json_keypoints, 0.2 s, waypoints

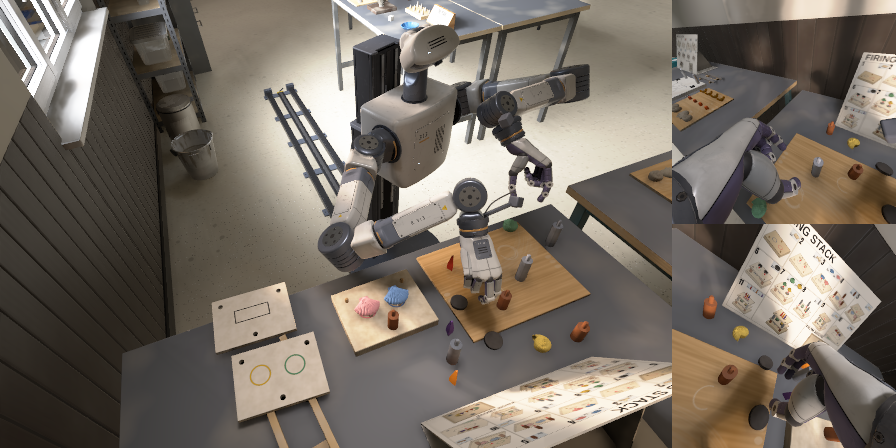R 556 -329 117, 0 0 -100, 86 -52 0, 37, tips 15 21 124, 24 73 125, 6 73 125, -10 41 66, -22 39 60. L 501 -90 213, 29 -44 -85, -86 -51 -2, 29, tips 16 -16 124, 15 -77 126, 6 -43 74, -10 -40 66, -21 -39 60. Base. Camera 778 -874 878, -57 41 -71, 65 76 -8
{"right": {"points": [555.8, -329.2, 237.2, 531.3, -314.1, 117.3, 580.4, -343.7, 117.2], "thumb": [14.5, 20.8, 124.1], "index": [23.6, 73.1, 124.9], "middle": [6.5, 73.1, 125.3], "ring": [-10.0, 40.5, 66.0], "little": [-21.5, 39.4, 59.5]}, "left": {"points": [466.2, -36.8, 314.3, 480.1, -102.7, 212.0, 522.0, -77.6, 213.2], "thumb": [15.5, -16.4, 124.4], "index": [15.4, -77.0, 125.5], "middle": [6.4, -43.4, 74.3], "ring": [-9.8, -40.5, 66.0], "little": [-21.3, -39.0, 59.9]}, "base": [0.0, 0.0, 0.000]}

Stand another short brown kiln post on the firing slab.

{"right": {"points": [582.2, -281.7, 235.2, 558.6, -265.0, 115.3, 606.0, -297.7, 115.2], "thumb": [14.8, 21.1, 124.2], "middle": [6.4, 73.1, 125.2], "ring": [-10.1, 40.2, 65.4], "little": [-20.7, 39.5, 58.8]}, "left": {"points": [465.9, -36.5, 314.1, 479.8, -102.5, 212.0, 521.6, -77.6, 213.1], "thumb": [15.5, -16.8, 124.2], "index": [15.0, -77.3, 125.6], "middle": [6.4, -43.4, 74.4], "ring": [-9.8, -40.5, 66.1], "little": [-21.0, -39.0, 60.0]}, "base": [0.0, 0.1, 0.000]}
